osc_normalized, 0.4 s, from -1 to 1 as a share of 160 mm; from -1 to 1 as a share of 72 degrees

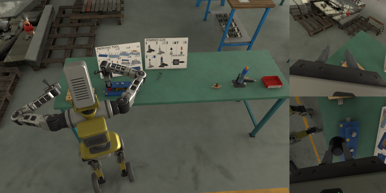R 430 -177 187, 0 -1 -100, 100 -10 0, 30. L 484 278 246, 79 32 -53, 38 -92 0, 48. Base. Camera -785 -128 1518, 59 -18 -79, -30 -95 -1

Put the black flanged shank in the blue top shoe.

[0.169, -0.417, 0.018, 0.005, 0.001, 0.200, 1.00, 0.000, 0.000, 0.000, 0.000, 0.000, 0.000, 0.13, 0.000, 0.000, 0.000]
